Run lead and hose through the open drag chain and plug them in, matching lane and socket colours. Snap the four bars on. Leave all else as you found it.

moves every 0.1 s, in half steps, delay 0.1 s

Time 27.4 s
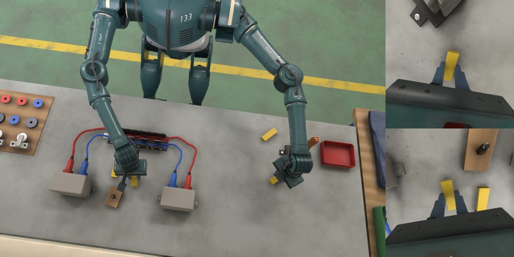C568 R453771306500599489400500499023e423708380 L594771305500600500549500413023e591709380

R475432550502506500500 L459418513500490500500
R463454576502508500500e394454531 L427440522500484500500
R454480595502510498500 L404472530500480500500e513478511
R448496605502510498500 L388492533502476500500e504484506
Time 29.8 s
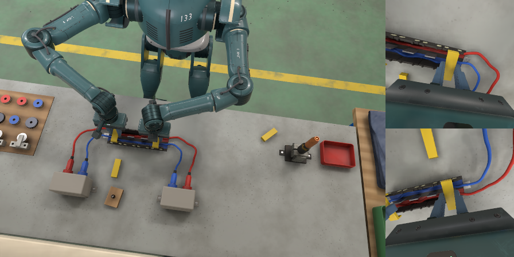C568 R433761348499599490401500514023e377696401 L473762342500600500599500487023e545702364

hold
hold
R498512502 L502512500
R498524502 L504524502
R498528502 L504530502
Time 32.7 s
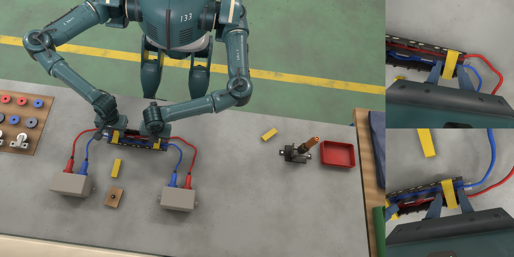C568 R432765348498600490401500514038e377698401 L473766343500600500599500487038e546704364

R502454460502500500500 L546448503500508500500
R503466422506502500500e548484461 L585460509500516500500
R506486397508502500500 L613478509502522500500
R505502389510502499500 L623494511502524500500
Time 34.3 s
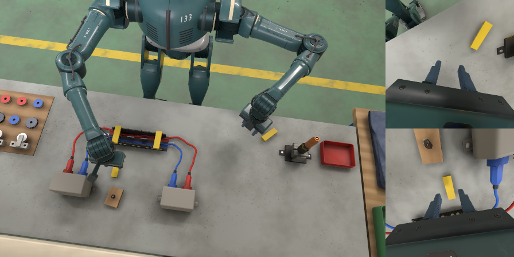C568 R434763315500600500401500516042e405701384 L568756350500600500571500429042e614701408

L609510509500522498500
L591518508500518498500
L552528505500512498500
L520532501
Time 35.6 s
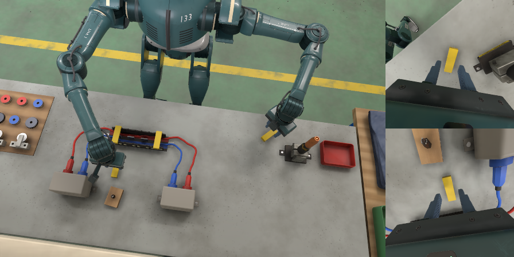C568 R434766315500600500401500516042e406703383 L591766352500600500559500419042e619704422

R500538500 L500538500
R500528500 L500528500
R500516500 L502514500
hold
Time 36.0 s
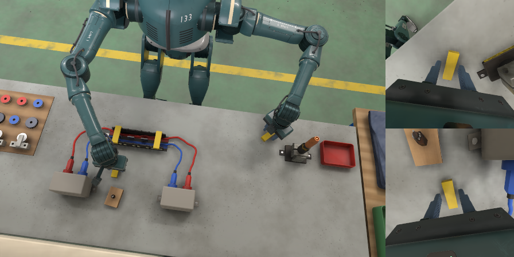C568 R434774315500600500401500516042e407707383 L592774352500600500559500419042e619705421

L500502500
R500500500500500500460 L500500500500500500460
R500500500500500500460 L500500500500502500460
R500498500500500500460 L500500500500500500464
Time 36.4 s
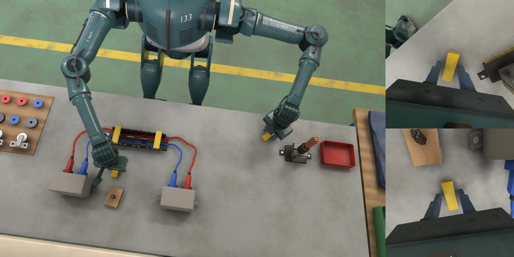C568 R434775315500600500401500516042e407708383 L592774352500600500559500419036e619705421

L500500500500500500500
R500500500
hold
R500500500500500500466
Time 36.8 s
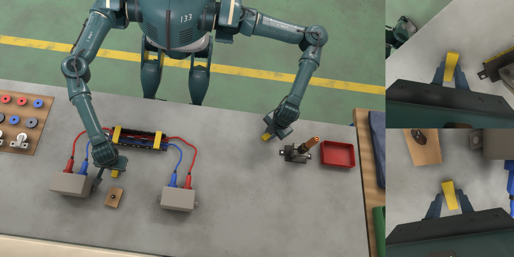C568 R434775315500600500401500516034e407708383 L592774352500600500558500419023e619705421

hold
R500500500
hold
hold
R500476500 L500476500
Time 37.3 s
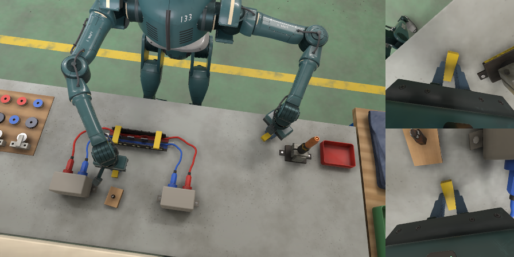C568 R434775315500600500401500516023e407708383 L592774352500600500558500419023e619705421

R500448504 L496448498
R510430525 L482424497500496500500
R523432553e451452521 L460416494500490500500
R535452584e442454528 L423436491500482500500
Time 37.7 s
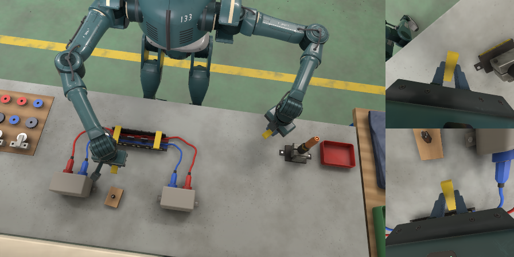C568 R435764318500600499401500515023e404703384 L589762352500600500560500420023e619704422

R543480606502498498500 L393466487502474500500
R541502606 L379486485502472500500
R536506590 L375492484500472500500e461486420
R524516563502498500500 L375496484500470502500e453484417
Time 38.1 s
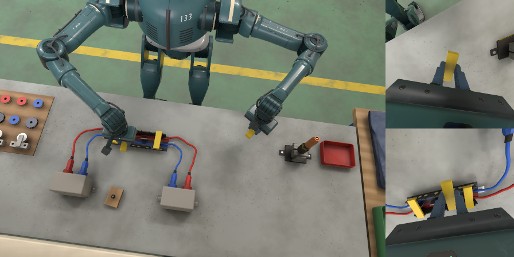C568 R444759339500600499401500514023e392696390 L566755349501600500574500433023e615702410

R514522533 L375496484500470502500e445490415
R507518512 L377498485500470500500e435492416
R502506504 L375496484500470500500e425488416
R500502502 L375496484500468500500
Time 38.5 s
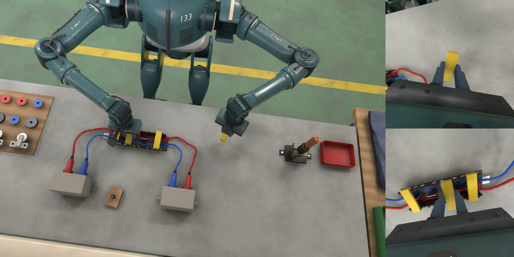C568 R447762346500600500401500514023e389696392 L539754346501600500587499450023e603699391

L373494484500468502500
L373496484500470502500
L377496483498472500500
L389498487498474500500
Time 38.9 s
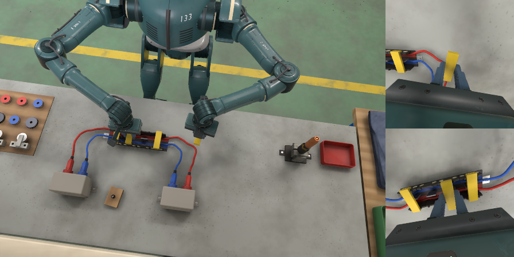C568 R447762346500600500401500514023e389697392 L511753342500600501596500472023e583698375

L405502488498476500500
L439512492500484502500
L470520496500492502500
L490516499
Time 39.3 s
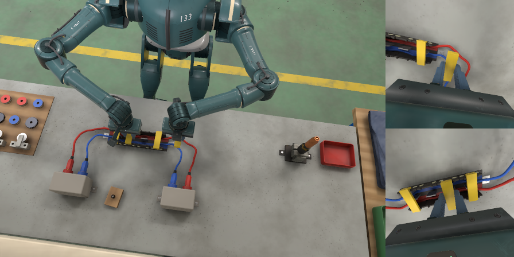C568 R446762346500600500401500514023e389697392 L494755340500600500599500486023e565698367

L498506498
hold
hold
hold
R498512500
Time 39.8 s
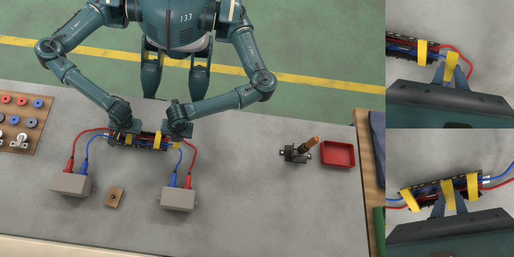C568 R447762346500600500401500514023e389697392 L493756340500600500599500487023e564699367

R496524502
R496528502
R498526500
R500524500
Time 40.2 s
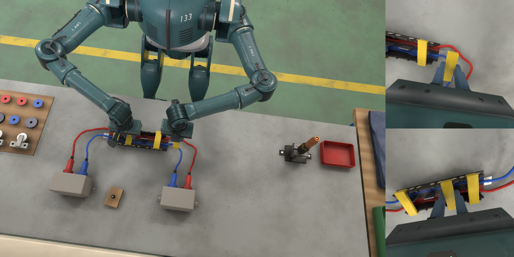C568 R446766346500600500401500514023e389699392 L493756340500600500599500487023e564699367

R500528500
R500528500
hold
R500520500
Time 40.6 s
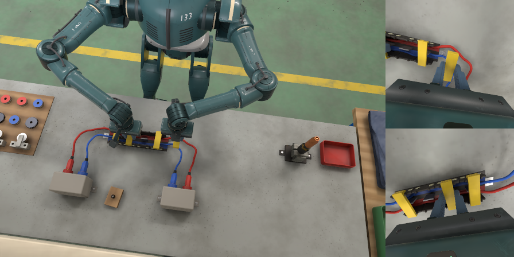C568 R446767346500600499401500514023e389699391 L493756340500600500599500487023e564699367

R500512500
R500504500
R500496500
R500494500
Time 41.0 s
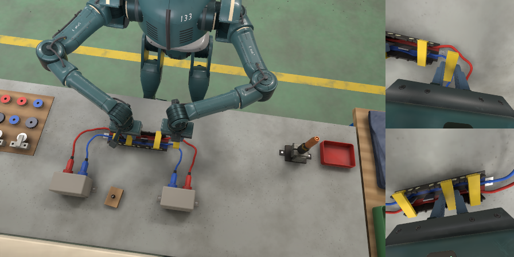C568 R446767346500600500401500514023e389699391 L493756340500600500599500487023e564700367

hold
hold
R500494500500500500515
hold
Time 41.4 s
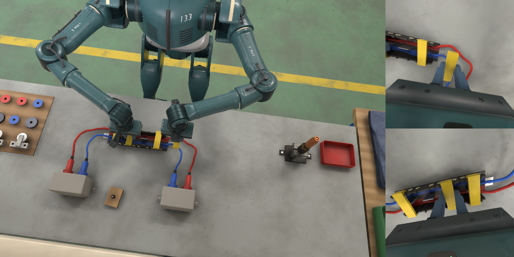C568 R446767346500600500401500514024e389699392 L493756340500600500599500487023e564699367

R500498500
hold
hold
hold
R500480500
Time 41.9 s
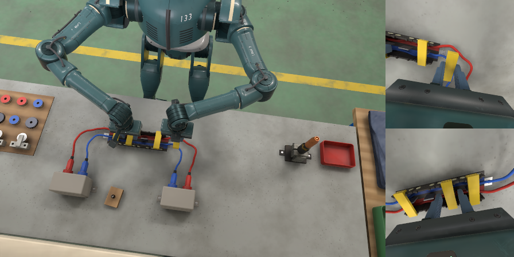C568 R446767346500600500401500514038e389699392 L493756340500600500599500487023e564699367

R498456502 L496500500
R485436511 L482500503
R467428524 L460500506
R446440539502502500500 L434498508e443494489
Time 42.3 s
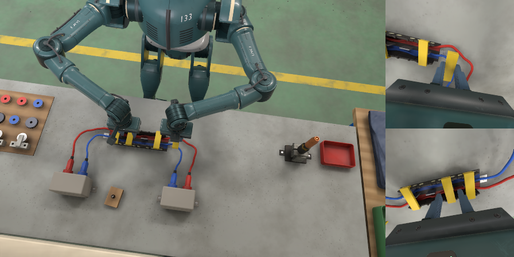C568 R445758347500600499401500513038e387695393 L492756340500600500599500487023e563699367

R431458550 L414498509e421492489
R421470557 L403500512
R421472557 L401504514
R429476552e446494569 L417512511498500500500
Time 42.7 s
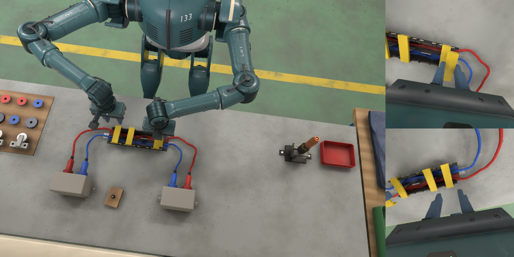C568 R431748357500600499401500514038e374691405 L475756342500600501599500487023e547699364

R439478546502500500500e456492565 L436520508
R454484535 L464526504
R467490524 L488528501
R485494511 L500518498
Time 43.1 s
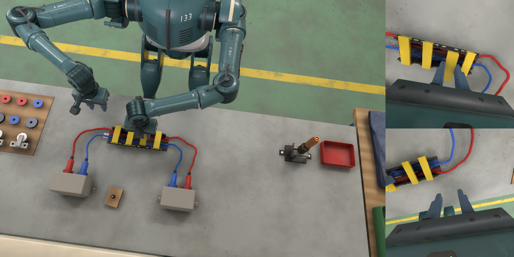C568 R418743367500600500401500514038e364690419 L460760345500600500599500486023e533701365

hold
R500500500
hold
hold
L498512504
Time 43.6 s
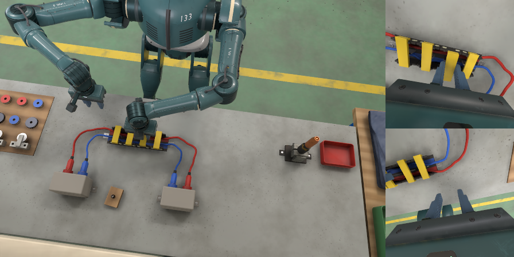C568 R416743368500600500401500514038e363690421 L460762344500600500599500487023e533702365

L494524506
L496528504
L498526500
L500524500
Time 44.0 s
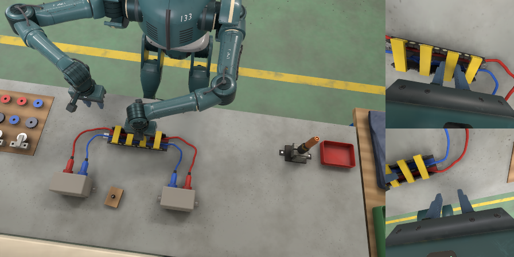C568 R416743368500600500401500514038e363690421 L460767345500600500599500487023e532704365

L500524500
L502524500
hold
L502516500
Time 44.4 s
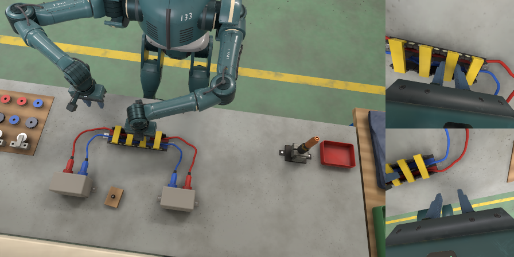C568 R416742369499600500401499514038e363690421 L459767345500600500599500487023e532705365

L502508500
L500500500
L500494500
L500492500
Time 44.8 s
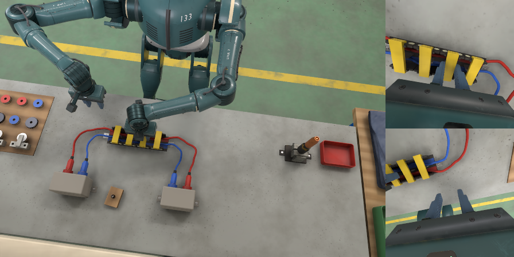C568 R416743368500600500401500514038e363690421 L459767345500600500599500487023e532705365

hold
hold
L500492500500500500515
hold
hold
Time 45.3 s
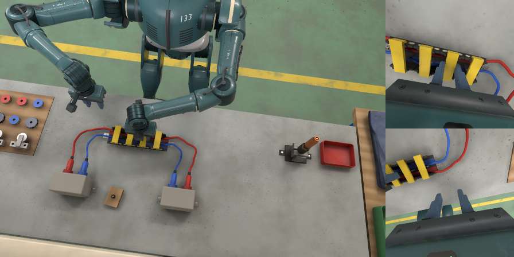C568 R416743368500600500401500514038e363690421 L459767345500600500599500487029e532705365

hold
hold
hold
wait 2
L500476500
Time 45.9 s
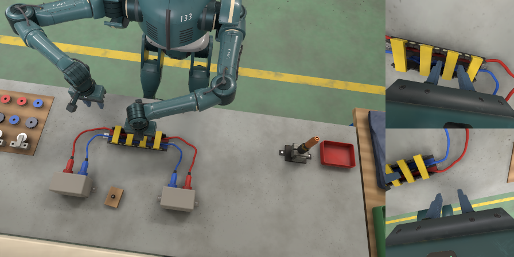C568 R416743368500600500401500514038e363690421 L460766345500600500599500487038e532704365

L502448504
L511426519
L521418541
L530426558
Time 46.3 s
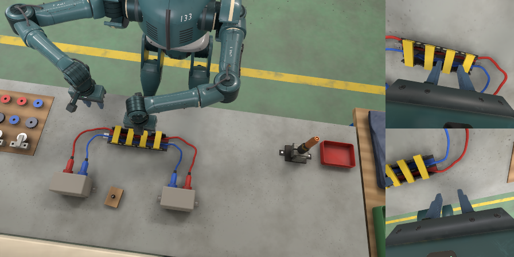C568 R416743368500600500401500514038e363690421 L461755348500600500599500487038e534699365

L534444566502500500500
L529464554
L520476537
L509490519
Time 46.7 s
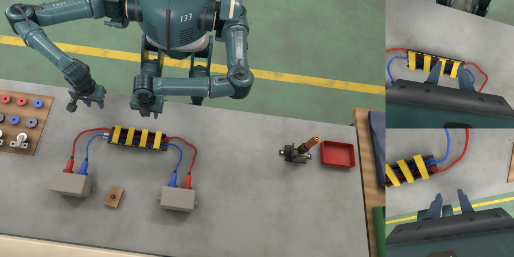C568 R416743369500600500401500514038e363690421 L467744360500600500599500486038e543692365

hold
L500500502
hold
hold
